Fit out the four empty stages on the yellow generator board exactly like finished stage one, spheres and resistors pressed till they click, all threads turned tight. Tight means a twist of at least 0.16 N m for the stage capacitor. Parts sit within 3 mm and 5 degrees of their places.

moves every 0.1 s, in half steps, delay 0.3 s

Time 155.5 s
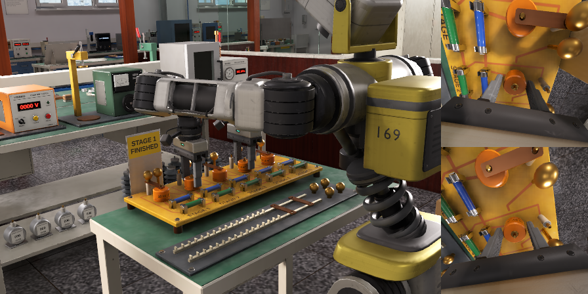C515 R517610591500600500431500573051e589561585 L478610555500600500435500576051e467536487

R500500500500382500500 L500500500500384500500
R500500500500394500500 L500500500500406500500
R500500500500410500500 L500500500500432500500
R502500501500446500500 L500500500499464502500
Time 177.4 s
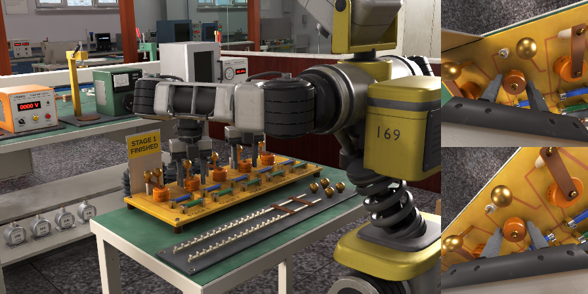C515 R517611591500600500594500534051e588568582 L478611555500600500595500530051e466538486

R500500500500380500500e505478511 L500500500500380500500
R500500500500380500500 L500500500500380500500
R500500500500380500500 L500500500500378500500e500492500
R500500500500380500500 L500500500500378500500
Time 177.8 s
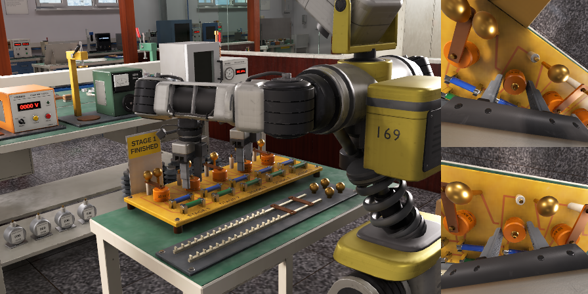C515 R517611591500600500535500594051e588565583 L478611555500600500540500592051e466538486

R500498500500380500500 L499500502500380500500
R500500500500378500500 L499500502502380501500
R500500500500378500500 L500500500502380501500e500492500
R500500500500380500500 L500500500500380500500
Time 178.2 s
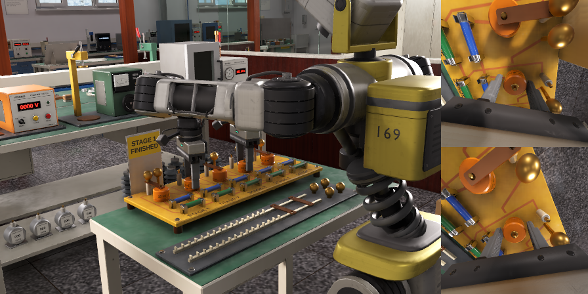C515 R517611591500600500449500586051e589561585 L478611555500600499453501588051e467537487

R500500500500380500500 L500500500500380500500
R500500500500382500500 L500500500500384500500
R500498500500394500500e501482506 L500500500500406500500
R500500500500410500500 L500500500500432500500e502492501
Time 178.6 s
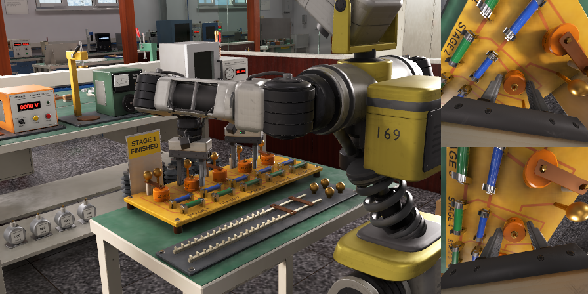C515 R517611591500600500401500515051e589558586 L478611555500600500402500520051e467536487

R500500500500446500500 L500500500500464500500
L500500500500488500500
R500500500500498500500
hold
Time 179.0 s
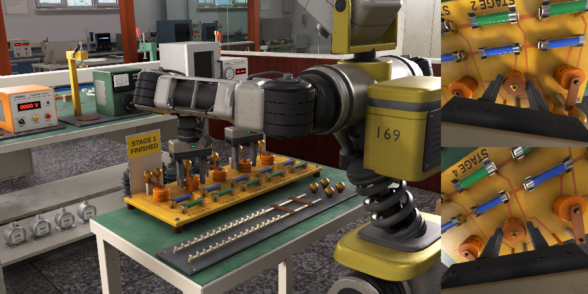C515 R517611591500600500416500446051e589555587 L478611555500600500409500459051e467535487

R500500500500506500485 L500500500500504500486
R500500500500536500500 L500500500500524500500
R500500500500572500500 L500500500500548500500
R500500500500598500500 L500500500500580500500
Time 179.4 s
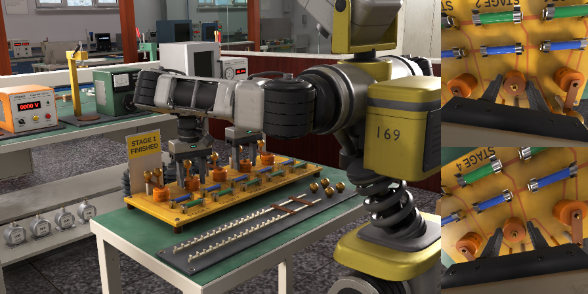C515 R517611591500600500418500443051e589555587 L478611555500600500409500458051e467534487

R500500500500612500500 L500500500500606500500
R500500500500620500492 L500500500500618500492
R500500500500622500500 L500500500500620500500
R500500500500620500500 L500500500500622500500
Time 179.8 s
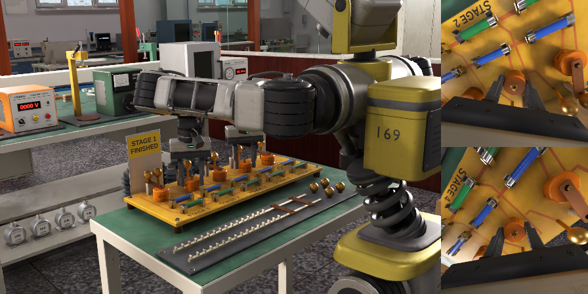C515 R517611591500600500400500495043e589557587 L478611555500600500400500501043e467535487

R500500500500620500500e499508497 L500500500500622500500e500500500
R500500500500620500500 L500500500500620500500
R500500500500620500500 L500500500500620500500
R500500500500622500500 L500500500500620500500
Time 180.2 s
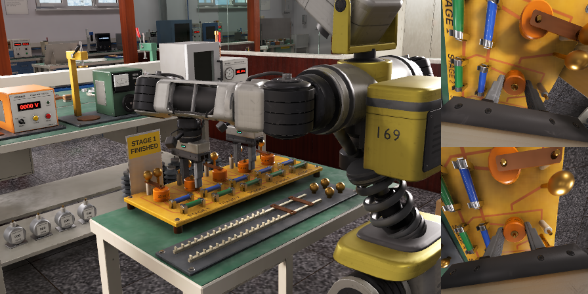C515 R517611591500600500425500567043e589560585 L478611555500600500429500571043e467537487

R500500500500622500500 L501500498500620500500
R500500500500620500500 L501500498500622500500
R500500500500620500500e496512495 L501500498500622500500
R500500500500620500500 L501500498500622500500
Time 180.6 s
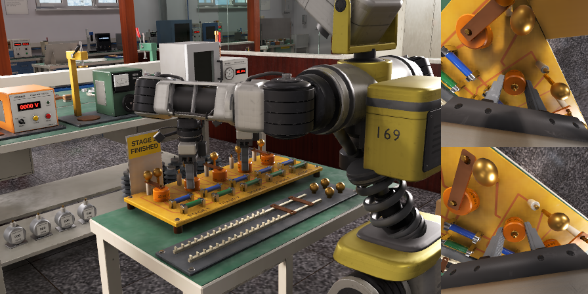C515 R517611591500600500505500600043e589563584 L478611555500600500510500600043e467537486

R500500500500618500500 L501500498500618500500
R500500500500608500500 L500500500500598500504e500498500
R500500500498590499500 L500500500500572500490
R500500500498554499500 L499500502500540500500
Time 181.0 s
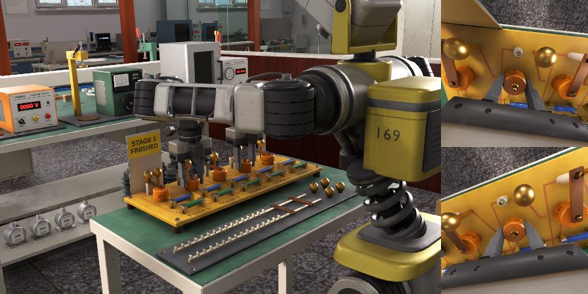C515 R517611591500600500586500551043e588566583 L478611555500600500588500547043e466539486

L500500500500516500500
R500500500500504500500
hold
hold
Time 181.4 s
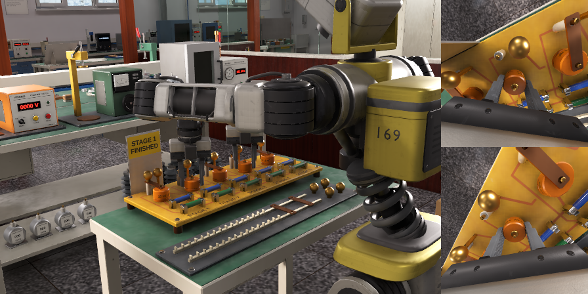C515 R517611591500600500600500500043e587569581 L478611555500600500600500509043e466539486

hold
R500500500500520500500
R500500500500544500500
R500500500500578500500e496508495
R500500500500606500500
R500500500500622500490
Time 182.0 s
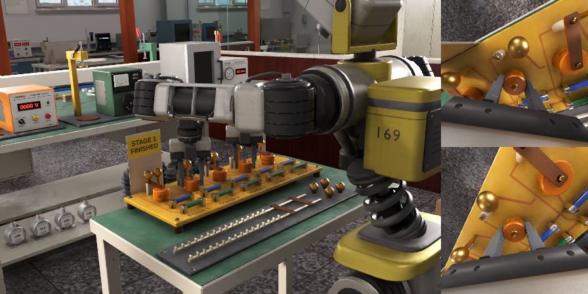C515 R517611591500600500600500495043e587569581 L478611555500600500600500508043e466539486

R500500500500620500490
R500500500500596500490
R502500501500566500500
R502500501500538500500
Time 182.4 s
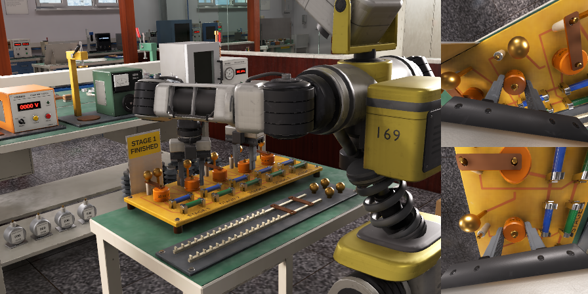C515 R517611591500600500576500435044e586572579 L478611555500600500600500508043e466539486

hold
hold
hold
hold
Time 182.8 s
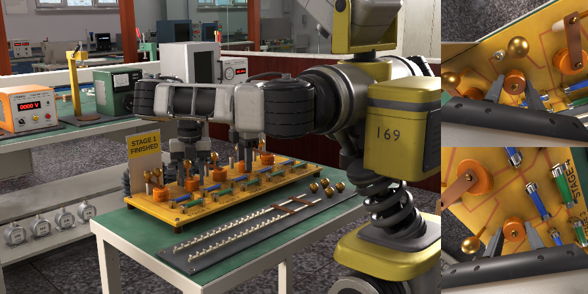C515 R517611591500600500536500407044e585575577 L478611555500600500600500508043e466539486

R500500500500504500510
R500500500500504500509
hold
hold
R498494499
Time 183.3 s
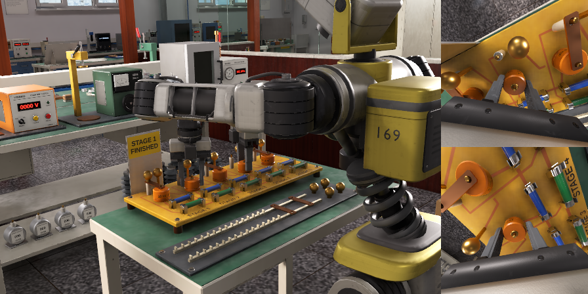C515 R517611591500600500535500406052e585575577 L478611555500600500600500508043e466539486

R500482500
R500468500e496482509
R500460500
R510458485500488500500
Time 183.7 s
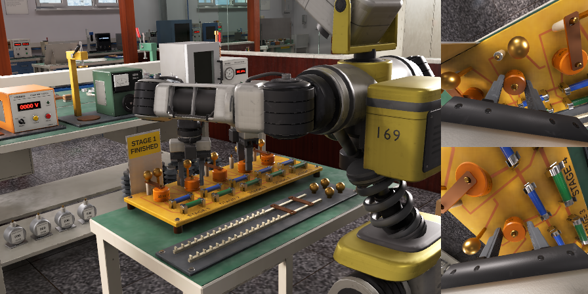C515 R517610591500600500534500406052e585575577 L478611555500600500600500508043e466539486

R527462458500466500500e527484521
R543472430500440500476e553468536
R557484410500416500500e565450543
R566496397498402499500e564438541
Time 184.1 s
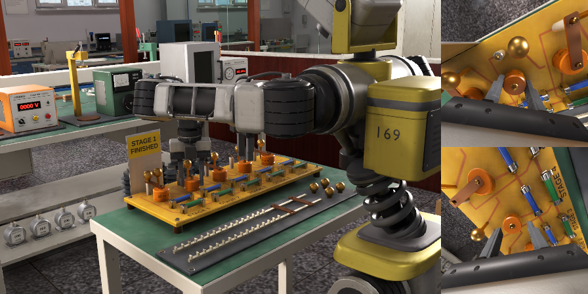C515 R518603590500600500537500407052e585572579 L478611555500600500600500508043e466539486

R571506393498398499500e557438534
R571514393498396499500e539466517
R568520394497396498500e524496504
R564528401498396496500e511512498
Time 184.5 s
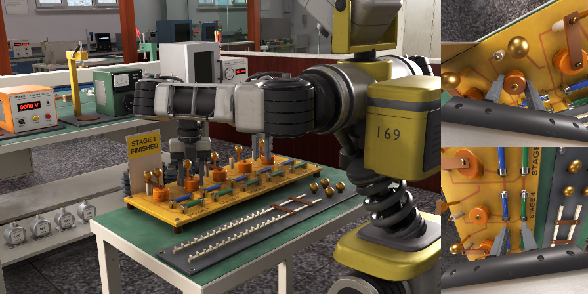C515 R531599569499600501586501449028e597563587 L478611555500600500600500508043e466539486

R556536412498396499500e506518495
R544540429498406499500e502518494
R531542451498426499500
R518536471498450499500
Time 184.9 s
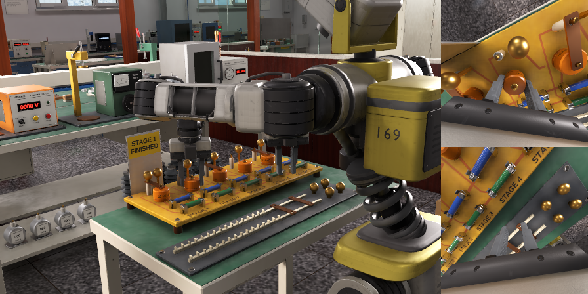C515 R545604548500600501597500522028e603559589 L478611555500600500600500508043e466539486

R509526487500474500500
R503516495500490500500
hold
hold
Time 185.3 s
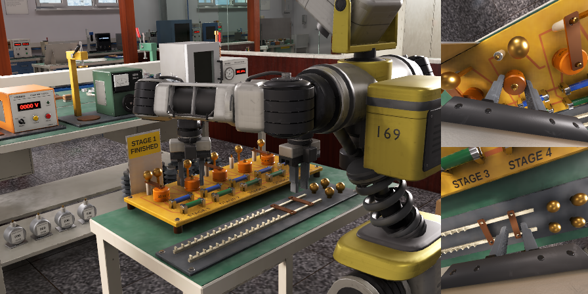C515 R551612539500600500576500565028e603563588 L478611555500600500600500508043e466539486

hold
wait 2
R498510499
R499522497
R499526497
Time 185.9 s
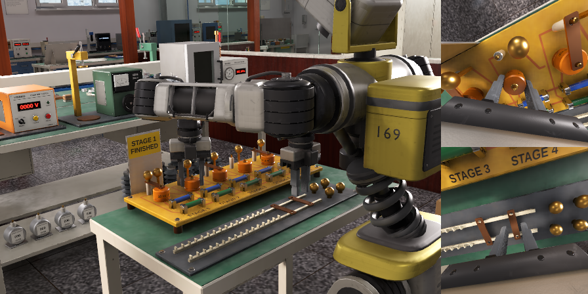C515 R551613539500600500574500567028e604564587 L478611555500600500600500508043e466539486

R500524500
R500518500
R500512500
hold
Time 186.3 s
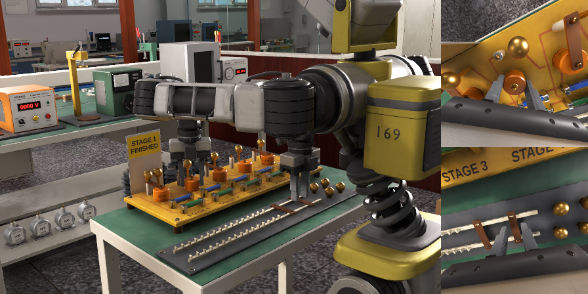C515 R551617538500600500574500567028e604566587 L478611555500600500600500508043e466539486

R500502500
R500502500500500500472
hold
hold
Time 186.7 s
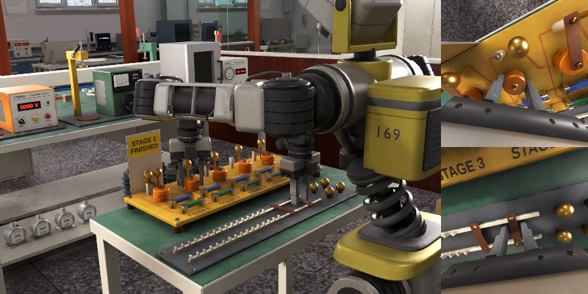C515 R551620538500600500574500567028e604567586 L478611555500600500600500508043e466538486

hold
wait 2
R500484500
R499466502
R490446515
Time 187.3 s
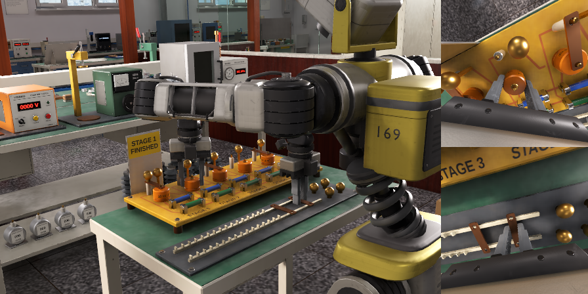C515 R551620538500600500574500567015e605567586 L478611555500600500600500508043e466539486

R477436533
R461438560
R447446580
R439458592
